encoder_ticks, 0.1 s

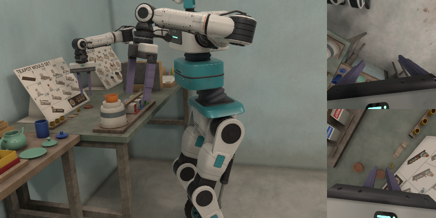R joints 86 37 -90 68 -91 86 -57, 573 -271 94, -1 3 -100, 100 -4 -1, 32. L joints 137 83 -121 116 -88 93 -134, 406 421 233, 20 6 -98, -26 97 0, 128. Torso joints 365. Base. Camera 571 1492 496, -22 -93 -29, -97 24 -6
3024,2474,1028,2821,1017,3029,1394,32,3604,2993,669,3365,1050,3108,524,128,365,0,0,2048

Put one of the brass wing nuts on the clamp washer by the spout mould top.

3012,2379,1024,2641,1002,3011,1408,32,3604,2994,669,3365,1051,3109,523,128,365,0,0,2048
